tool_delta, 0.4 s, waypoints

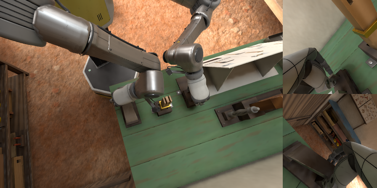R -104 616 153, -11 95 28, -94 -1 -33, 43, tips 14 20 134, 25 80 135, 7 79 136, -11 44 71. L 222 626 152, 27 96 -1, -28 9 96, 4, tips 16 -36 134, 17 -64 136, 7 -47 80, -11 -43 72. Base. Camera 692, -4 96 27, 100 4 0

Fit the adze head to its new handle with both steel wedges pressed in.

R499500499500500500481t501512498i500492499m499492497r500500500 L500500501500500500497t501496501i501508500m499500500r500500500 B500500500
